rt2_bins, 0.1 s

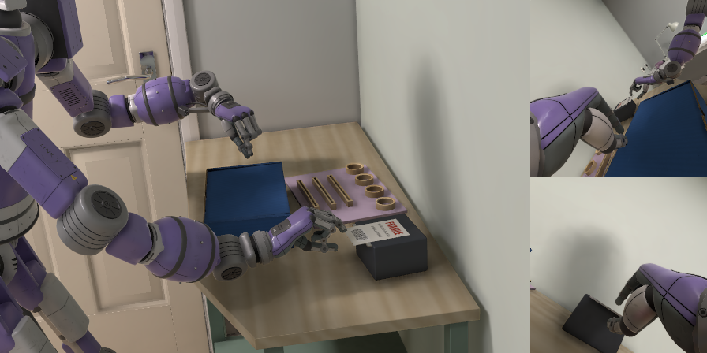R 644 -72 79, 84 22 -50, 48 13 87, 14, tips 15 26 125, 16 67 125, 6 43 75, -10 40 66. L 455 269 140, 33 -40 -85, -49 70 -52, 0, tips 15 -38 124, 16 -56 125, 6 -44 74, -10 -40 66. Base. Camera 633 -1491 815, -8 92 -39, 100 4 -9

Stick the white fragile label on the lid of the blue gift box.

0 133 129 128 128 128 128 217 128 128 128 128 128 128 128 128 128 128 128 128 128 128 128 128 128 128 255 128 128 128 128 128 128 128 128 128 128 128 128 128 128 128
